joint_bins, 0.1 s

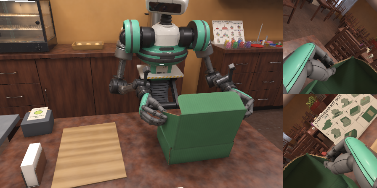R joints 11 15 -11 117 -5 -43 105, 599 -152 965, 73 65 -22, 65 -76 -8, 0, tips 17 38 124, 21 52 126, 4 52 124, -12 52 121, -28 50 109. L joints 14 25 -16 117 -5 -43 116, 599 155 960, 72 -66 -24, -66 -75 8, 0, tips 15 -37 124, 21 -52 126, 4 -52 124, -13 -53 121, -27 -56 109. Torso joints 239. Base. Camera 1144 -342 1331, -88 17 -44, 18 98 2

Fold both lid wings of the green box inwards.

127 120 121 129 102 122 139 0 128 128 128 128 128 128 128 128 128 128 128 128 128 128 128 128 116 123 128 103 118 135 1 128 128 128 128 128 128 128 128 128 128 128 128 128 128 128 127 128 128 128
